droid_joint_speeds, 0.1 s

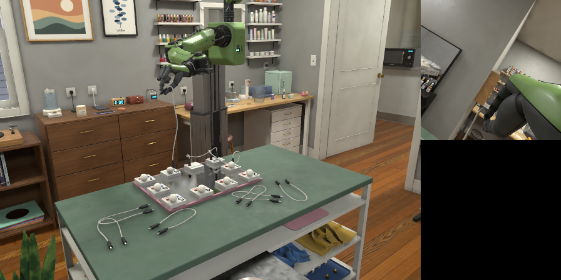R joints -3 78 72 -75 97, 356 -824 1234, -2 -66 -75, -10 -75 66, 1, tips 14 35 124, 16 57 125, 6 44 66, -10 42 58. Torso joints 879. Base. Camera 1286 -1674 1415, -61 73 -29, 77 64 -2

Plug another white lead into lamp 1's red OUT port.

[0.00, 0.00, 0.00, 0.00, 0.00, 1.00, 0.000, 0.000, 0.000, 0.000, 0.000, 0.000, 0.000, 0.000, 0.000, 0.000, 0.000, 0.000, 0.000, 0.000, 0.000, 0.00]
